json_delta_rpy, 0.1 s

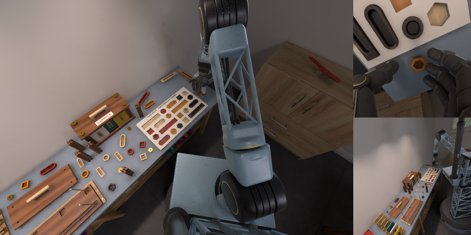R 734 147 850, 0 0 -100, 91 42 0, 50, tips 0 -38 176, 30 36 178, 0 36 178, -30 36 178. Base. Camera 5 213 1723, 48 7 -87, 14 -99 0

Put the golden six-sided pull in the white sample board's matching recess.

{"arm": {"position": {"x": 5.3, "y": -1.7, "z": -4.5}, "rotation": {"roll": 0.0, "pitch": 0.1, "yaw": -1.8}}}
